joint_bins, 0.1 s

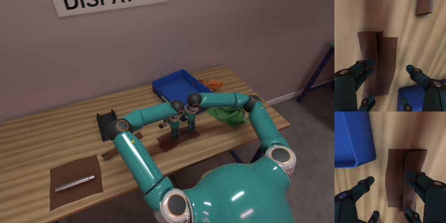R joints 105 47 -64 101 80 -93 -113, 533 -51 72, 23 3 -97, -96 -15 -23, 70, tips 0 -44 145, 12 43 147, -12 44 147. L joints 128 49 -94 103 -86 76 90, 516 52 75, 22 4 -97, 96 16 23, 70, tips 0 44 146, 12 -42 147, -12 -43 147. Torso joints 410. Base. Camera -138 345 977, 64 -27 -72, -38 -93 1

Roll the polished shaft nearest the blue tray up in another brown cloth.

128 128 129 129 131 127 129 141 128 128 128 128 128 128 128 128 128 128 129 129 130 131 129 128 142 128 128 128 128 128 128 128 128 128 128 128 128 128
